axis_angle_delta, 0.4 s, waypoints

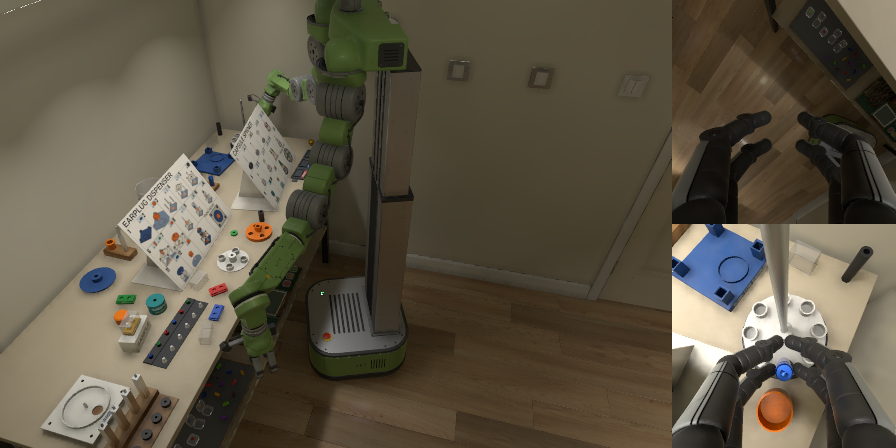R 409 -648 96, 52 7 -85, 12 -99 -1, 0, tips 18 -7 147, 18 9 147, -18 16 147, -18 -17 147. L 345 664 97, 0 0 -100, 34 -94 0, 28, tips 18 22 147, 18 -22 146, -18 -22 146, -18 22 146. Base. Camera 210 1373 1150, -7 -76 -64, -99 10 -1

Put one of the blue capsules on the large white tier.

right position: 0.8 -2.3 -0.2; rotation: 0.01 0.02 -1.00 6.7; gripper: 0.0; thumb: 0.0 0.3 -0.2; index: 0.0 -0.5 -0.2; middle: 0.0 -0.7 -0.2; ring: 0.0 0.6 -0.2
left position: 0.0 0.0 0.0; gripper: 2.8; thumb: 0.0 0.0 0.0; index: 0.0 0.0 0.0; middle: 0.0 0.0 0.0; ring: 0.0 0.0 0.0
base: 0.0 0.0 0.0
